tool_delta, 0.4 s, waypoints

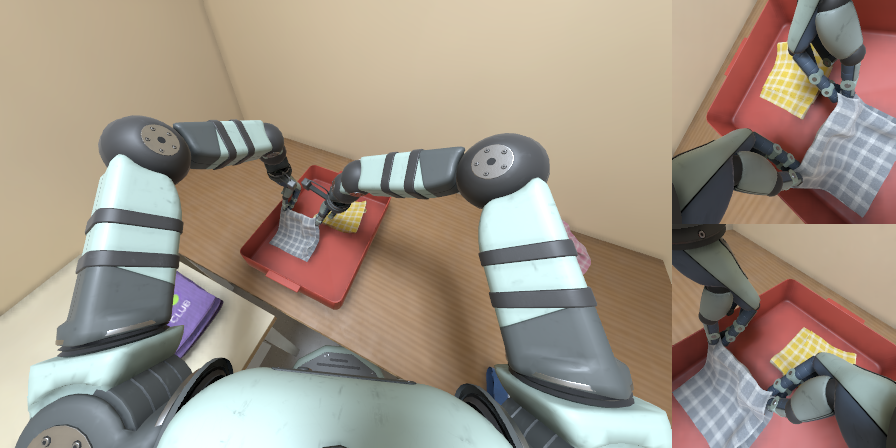R -52 548 391, -52 81 -28, 25 46 85, 0, tips 12 30 105, 20 41 105, 7 42 105, -8 36 47. L -153 547 445, -32 86 -41, -51 -52 -68, 0, tips 14 -31 106, 21 -43 106, 8 -44 106, -8 -36 47. Base. Head 5 55. Camera 638, 0 82 57, 100 0 0

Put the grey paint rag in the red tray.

R493520511500500500500t503522491i496488494m498492496r500500500 L498479512500500500500t501476490i496511495m497510495r500500500 B500500500
